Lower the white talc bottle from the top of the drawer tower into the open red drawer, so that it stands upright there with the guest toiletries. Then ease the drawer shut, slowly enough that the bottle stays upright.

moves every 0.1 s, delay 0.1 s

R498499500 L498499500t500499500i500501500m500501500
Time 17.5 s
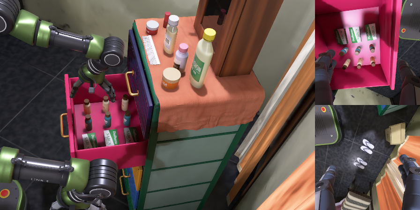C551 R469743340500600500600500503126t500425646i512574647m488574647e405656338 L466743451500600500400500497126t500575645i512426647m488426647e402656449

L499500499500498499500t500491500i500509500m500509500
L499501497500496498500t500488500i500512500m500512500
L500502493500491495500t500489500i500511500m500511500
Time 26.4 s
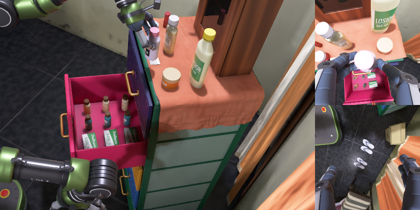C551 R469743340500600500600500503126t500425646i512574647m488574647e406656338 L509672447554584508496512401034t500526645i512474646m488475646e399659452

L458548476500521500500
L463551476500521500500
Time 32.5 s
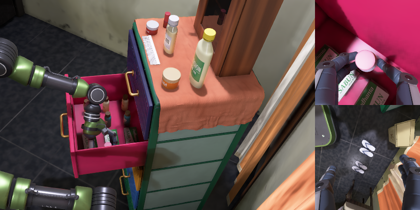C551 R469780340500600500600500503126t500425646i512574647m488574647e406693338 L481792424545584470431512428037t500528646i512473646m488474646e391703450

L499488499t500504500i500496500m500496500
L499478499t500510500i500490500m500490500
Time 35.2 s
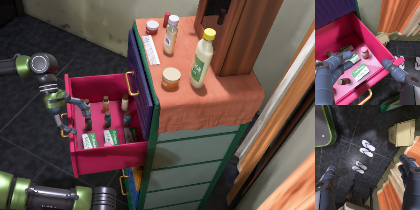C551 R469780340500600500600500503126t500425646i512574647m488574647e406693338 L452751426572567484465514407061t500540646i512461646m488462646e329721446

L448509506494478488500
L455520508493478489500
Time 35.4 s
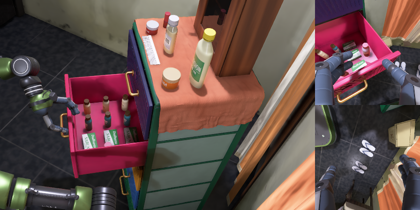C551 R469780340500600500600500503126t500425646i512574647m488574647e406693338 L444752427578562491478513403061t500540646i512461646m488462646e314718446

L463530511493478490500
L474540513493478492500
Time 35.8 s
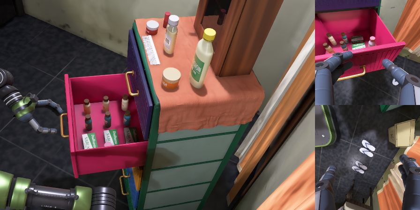C551 R469780340500600500600500503126t500425646i512574647m488574647e407693338 L433761431584553506503506400061t500540646i512461646m488462646e300714448

L501537514496482495500
L509524511497488497500
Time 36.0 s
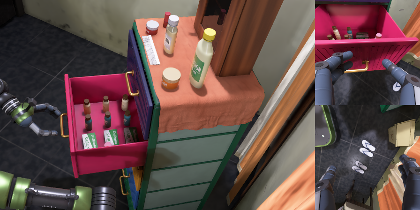C551 R469780340500600500600500503126t500425646i512574647m488574647e407693338 L432768433585551514515502401061t500540646i512461646m488462646e300714449

L515512508
L518503506
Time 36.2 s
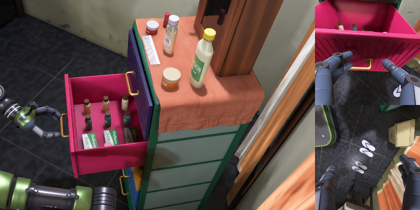C551 R469780340500600500600500503126t500425646i512574647m488574647e406693338 L434772435585550519521501402061t500540646i512461646m488462646e303715450

L518500505
L520500505
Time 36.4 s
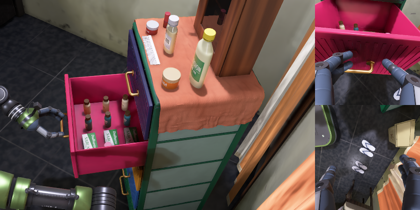C551 R469780340500600500600500503126t500425646i512574647m488574647e406693338 L437773436585550519522500403061t500540646i512461646m488462646e305716449

L522499506
L526499507
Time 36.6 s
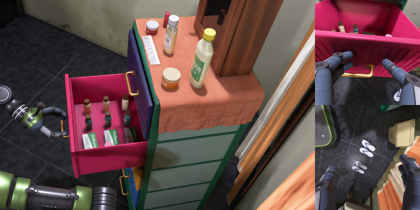C551 R469780340500600500600500503126t500425646i512574647m488574647e406693338 L440773437585550520522500403061t500540646i512462646m488462646e308717448

L529499507
L532499508i500499501
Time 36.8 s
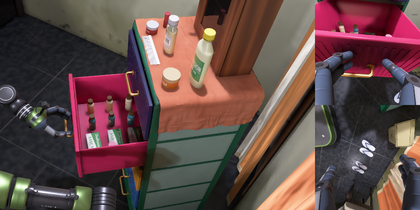C551 R469780340500600500600500503126t500425646i512574647m488574647e406693338 L444773438585550520522500403061t500540646i512461646m488462646e312718447

L534499508
L534499509
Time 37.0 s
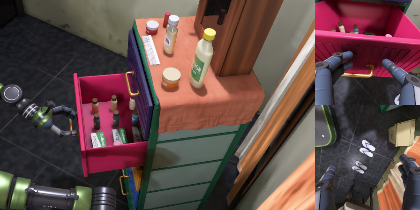C551 R469780340500600500600500503126t500425646i512574647m488574647e406693338 L450773439585550520522500403061t500540646i512461646m488462646e317719447

L534499509
L534499509
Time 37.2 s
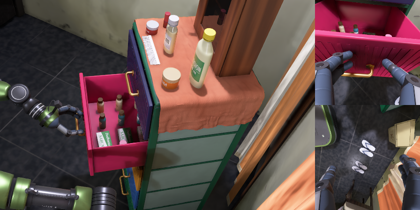C551 R469780340500600500600500503126t500425646i512574647m488574647e406693338 L455773441585550520522500403061t500540646i512461647m488462646e323720446

L534499508
L534499508
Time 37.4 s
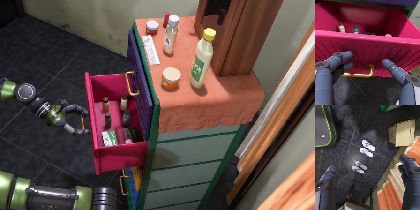C551 R469780340500600500600500503126t500425646i512574647m488574647e406693338 L461773442585550520522500403061t500540646i512461647m488462646e328721446

L534499508
L533499509
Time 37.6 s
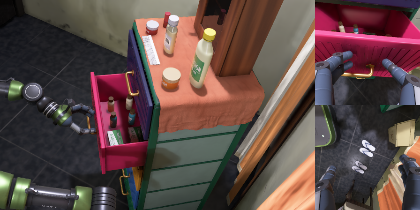C551 R469780340500600500600500503126t500425646i512574647m488574647e406693338 L467773443585550520522500403061t500540646i512461647m488462646e334721446

L533499509
L534499509
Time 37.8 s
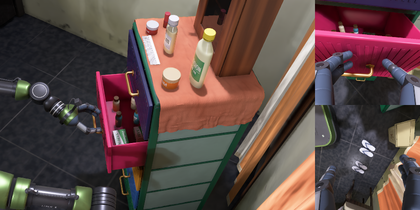C551 R469780340500600500600500503126t500425646i512574647m488574647e406693338 L472773444585550520522500403061t500540646i512461647m488462646e339721447

L534499508
L534499508i500500499
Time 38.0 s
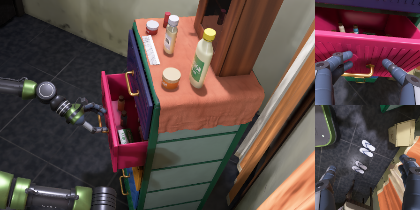C551 R469780340500600500600500503126t500425646i512574647m488574647e406693338 L478773446585550520522500403061t500540646i512461647m488462646e345721447

L533499508
L533499508
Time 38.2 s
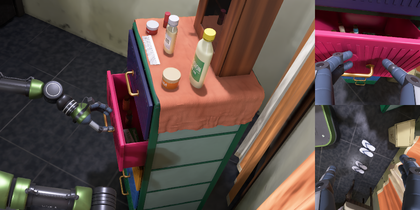C551 R469780340500600500600500503126t500425646i512574647m488574647e406693338 L483773447585550520523500403062t500540646i512461647m488462646e351720448

L532499508
L530498507
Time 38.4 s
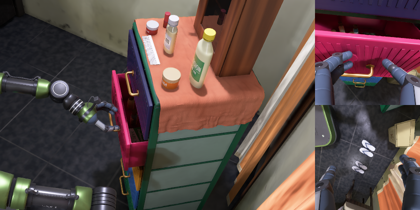C551 R469780340500600500600500503126t500425646i512574647m488574647e406693338 L489773448585550520522500403062t500540646i512461646m488462646e357719448

L526498507
L521498506i500500501
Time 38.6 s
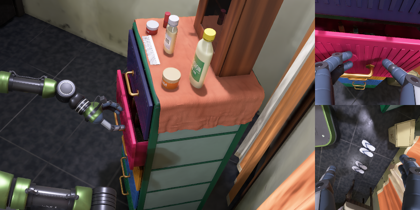C551 R469780340500600500600500503126t500425646i512574647m488574647e406693338 L494773449585550520522500403062t500540646i512460646m488462646e362717449

L517499505
L513499503i500500501
